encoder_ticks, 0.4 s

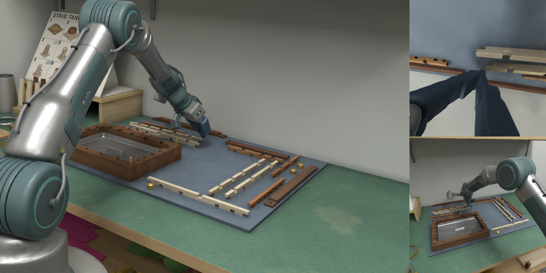R joints -17 47 77 -50 29 73, 818 142 49, 63 -20 -75, 30 95 0, 0. Torso joints 78. Base. Camera -363 -600 506, 80 51 -32, 55 -83 6
1856,2579,2926,1479,2379,2881,0,78,0,0,2048

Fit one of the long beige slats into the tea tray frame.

1861,2585,2850,1683,2449,2866,14,78,0,0,2048
